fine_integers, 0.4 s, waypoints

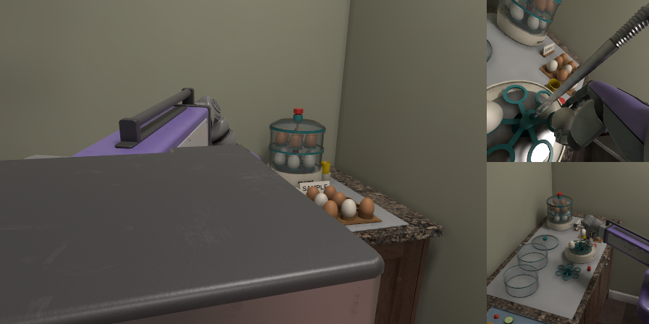R 529 -312 114, 0 0 -100, 0 -100 0, 36, tips 16 18 122, 24 69 123, 6 69 123, -7 29 64, -17 31 57. Base. Camera -322 -40 440, 92 -29 -27, -29 -96 3
52898,-31193,11410,-31369,10,-35,3583,1576,1788,12166,2377,6880,12300,622,6864,12262,-747,2862,6429,-1668,3087,5662,0,0,0

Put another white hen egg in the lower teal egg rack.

52983,-31409,10107,-31450,5,-63,2085,1678,2688,11989,2309,6373,12221,615,6505,12160,-775,2882,6375,-1602,3093,5709,-1,-3,0
